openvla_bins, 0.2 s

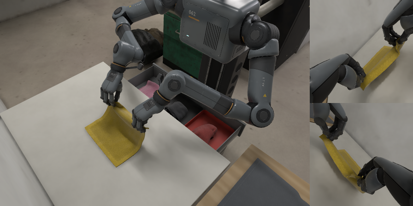R -176 -8 980, -4 73 68, -51 58 -64, 1, tips 19 44 120, 25 62 125, 6 60 124, -13 56 121. L -51 83 873, -9 70 71, 88 -27 38, 0, tips 16 -48 119, 24 -55 123, 6 -55 124, -13 -52 121. Base. Camera 953, 0 -67 -74

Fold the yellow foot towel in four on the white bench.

122 132 127 130 131 128 0 128 128 128 128 128 128 128 128 128 128 128 128 122 134 126 130 129 125 0 128 128 128 128 128 128 128 128 128 128 128 128 128 128 128
